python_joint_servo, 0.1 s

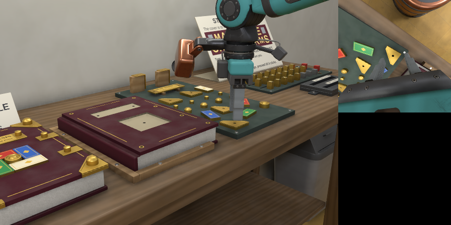R joints -4 -8 117 0 71 -40, 558 37 41, 0 1 -100, -69 72 0, 53. Base. Camera 78 704 315, 68 -65 -32, -69 -72 -1
arm.servo_j([-0.073, -0.137, 2.043, 0.006, 1.234, -0.695])
arm.gripper.move(0.053)
base.move(0.000, 0.000, 0.000)

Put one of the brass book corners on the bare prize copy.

arm.servo_j([-0.074, -0.130, 2.063, 0.006, 1.208, -0.694])
